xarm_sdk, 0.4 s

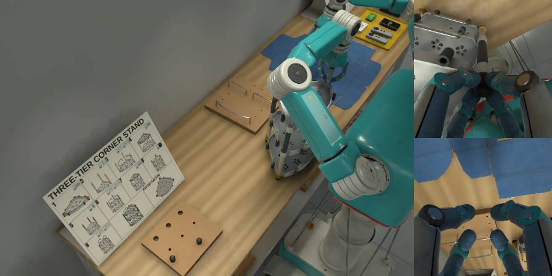R 476 -351 196, 7 30 -95, -56 80 21, 26, tips 0 -20 123, 19 0 123, 0 20 123, -19 0 123. L 300 -76 311, 0 -1 -100, 28 -96 1, 12, tips 0 13 122, 12 0 123, 0 -13 122, -13 0 123. Camera -36 997 1268, 40 -49 -77, -78 -63 0
right.set_servo_cartesian([475.5, -351.4, 195.7, 167.5, 12.6, -147.9])
right.set_gripper_position(175)
right.move_thumb(0.0, -19.7, 123.4)
right.move_index(19.3, 0.0, 123.1)
right.move_middle(0.0, 19.6, 123.4)
right.move_ring(-19.4, 0.0, 123.2)
left.set_servo_cartesian([299.8, -76.1, 311.2, 179.6, 0.1, 16.4])
left.set_gripper_position(80)
left.move_thumb(0.0, 12.5, 122.4)
left.move_index(12.3, 0.0, 122.9)
left.move_middle(0.0, -12.8, 122.4)
left.move_ring(-13.0, 0.0, 122.5)

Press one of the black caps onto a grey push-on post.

right.set_servo_cartesian([475.6, -351.4, 195.7, 167.4, 12.6, -147.9])
right.set_gripper_position(173)
right.move_thumb(0.0, -19.8, 123.4)
right.move_index(19.2, 0.0, 123.2)
right.move_middle(0.0, 19.8, 123.4)
right.move_ring(-19.4, 0.0, 122.8)
left.set_servo_cartesian([299.7, -75.6, 301.3, 179.7, 0.1, 16.3])
left.set_gripper_position(3)
left.move_thumb(0.0, -12.5, 104.4)
left.move_index(-22.7, 1.0, 93.9)
left.move_middle(-1.0, 22.3, 92.4)
left.move_ring(22.0, 1.0, 92.5)
